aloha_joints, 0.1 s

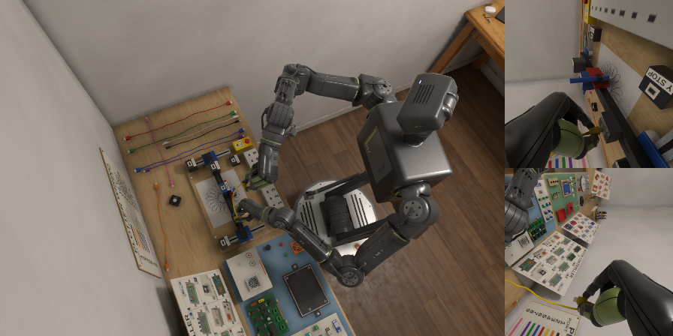R joints 101 14 -62 78 87 -63 -55, 568 80 463, 74 20 -64, -25 97 0, 2, tips 16 34 125, 16 56 127, 7 45 65, -10 42 58, -22 41 53. L joints 42 27 -48 98 28 -51 -37, 607 77 104, 73 19 -65, -27 96 -3, 1, tips 15 -35 124, 16 -57 126, 7 -45 63, -10 -43 56, -22 -41 51. Torso joints 465. Base. Camera 645 416 1424, -9 -37 -92, -98 17 3
[0.739, 0.466, -0.840, 1.712, 0.484, -0.885, -0.653, 0.01, 0.015, -0.035, 0.124, 0.016, -0.057, 0.126, 0.007, -0.045, 0.063, -0.010, -0.043, 0.056, -0.022, -0.041, 0.051, 1.767, 0.246, -1.085, 1.358, 1.514, -1.099, -0.959, 0.02, 0.016, 0.034, 0.125, 0.016, 0.056, 0.127, 0.007, 0.045, 0.065, -0.010, 0.042, 0.058, -0.022, 0.041, 0.053, 0.465, 0.000, 0.000, 0.000]

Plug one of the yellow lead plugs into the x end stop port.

[0.771, 0.462, -0.842, 1.679, 0.569, -0.920, -0.665, 0.00, 0.020, -0.050, 0.119, 0.019, -0.042, 0.120, 0.006, -0.044, 0.063, -0.010, -0.042, 0.056, -0.021, -0.041, 0.051, 1.760, 0.242, -1.087, 1.348, 1.512, -1.094, -0.969, 0.00, 0.017, 0.043, 0.122, 0.018, 0.046, 0.124, 0.007, 0.045, 0.064, -0.010, 0.042, 0.058, -0.021, 0.041, 0.053, 0.465, 0.000, 0.000, 0.000]
